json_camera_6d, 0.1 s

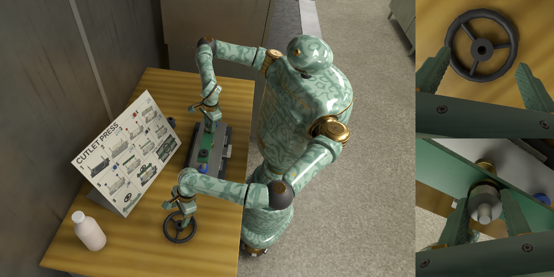R 8 -55 1258, -3 65 76, -54 -65 54, 37. L -110 293 1054, -24 72 65, -48 -67 56, 80. Base. Camera 2051, 3 -65 -76
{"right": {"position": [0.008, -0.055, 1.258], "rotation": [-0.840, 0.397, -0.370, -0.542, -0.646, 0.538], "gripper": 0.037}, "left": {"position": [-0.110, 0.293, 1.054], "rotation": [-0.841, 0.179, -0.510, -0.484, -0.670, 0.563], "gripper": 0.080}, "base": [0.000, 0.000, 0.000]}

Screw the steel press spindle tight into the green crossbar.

{"right": {"position": [0.009, -0.055, 1.258], "rotation": [-0.995, 0.061, -0.085, -0.102, -0.754, 0.649], "gripper": 0.000}, "left": {"position": [-0.110, 0.292, 1.053], "rotation": [-0.841, 0.179, -0.510, -0.484, -0.670, 0.563], "gripper": 0.080}, "base": [0.000, 0.000, 0.000]}
